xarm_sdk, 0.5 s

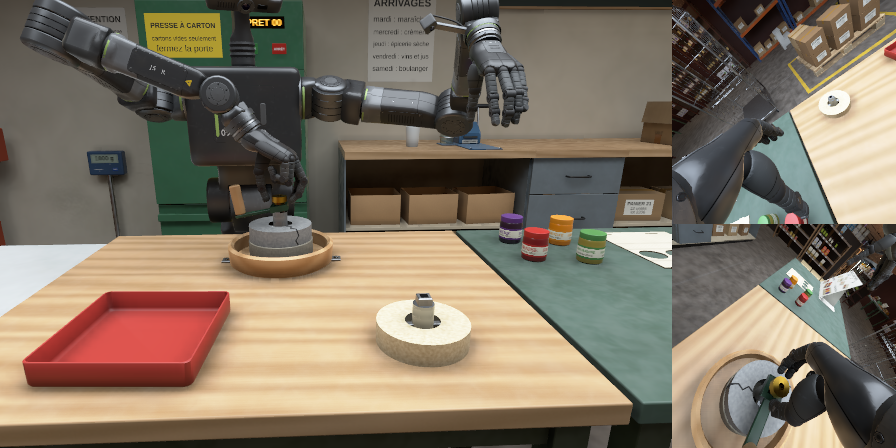R 344 88 142, 0 -1 -100, 10 99 -1, 39, tips 15 19 124, 24 74 126, 6 74 125, -10 40 65, -21 38 59. L 452 463 298, 0 0 -100, -100 0 0, 96, tips 15 12 123, 21 -106 124, 4 -106 125, -13 -107 122, -28 -104 102. Camera 1224 105 326, -96 11 -27, 11 99 0
right.set_servo_cartesian([343.7, 88.0, 141.9, -179.6, 0.1, 174.0])
right.set_gripper_position(349)
right.move_thumb(15.1, 19.5, 124.4)
right.move_index(23.7, 73.6, 125.5)
right.move_middle(6.3, 74.2, 125.2)
right.move_ring(-9.8, 39.8, 65.2)
right.move_little(-21.4, 38.3, 58.8)
left.set_servo_cartesian([452.1, 463.1, 297.9, 180.0, -0.1, -90.0])
left.set_gripper_position(850)
left.move_thumb(15.1, 12.0, 123.1)
left.move_index(21.1, -105.7, 124.2)
left.move_middle(4.0, -106.2, 125.3)
left.move_ring(-12.5, -106.9, 121.5)
left.move_little(-28.1, -104.4, 102.2)

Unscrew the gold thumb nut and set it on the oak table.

right.set_servo_cartesian([343.3, 86.9, 142.3, -179.9, 0.2, 134.4])
right.set_gripper_position(346)
right.move_thumb(15.7, 19.4, 124.4)
right.move_middle(6.3, 73.6, 125.1)
right.move_ring(-9.9, 39.8, 66.0)
right.move_little(-21.3, 39.3, 59.6)
left.set_servo_cartesian([452.0, 462.4, 298.2, 180.0, 0.0, -90.0])
